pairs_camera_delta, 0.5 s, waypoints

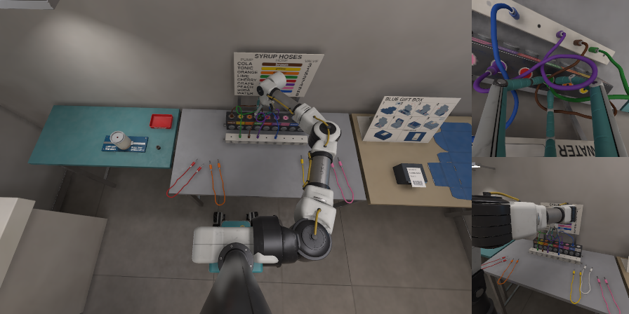R 142 -260 1214, -17 33 93, -96 -25 -8, 27, tips 0 -22 197, 16 9 196, -16 10 196. Base. Head 0 68. Camera 1169, 0 -37 -93

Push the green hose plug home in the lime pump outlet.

position x=+4 y=-18 z=-46 rotation rx=+0.0 ry=-0.2 rz=+0.1 grip=-19 thumb thumb_x=+0 thumb_y=+7 thumb_z=+1 index index_x=-4 index_y=-3 index_z=+1 middle middle_x=+6 middle_y=-4 middle_z=+1 | base forward=+0 left=-1 turn_left=+0.0 | head pan=+0.7 tilt=+0.0
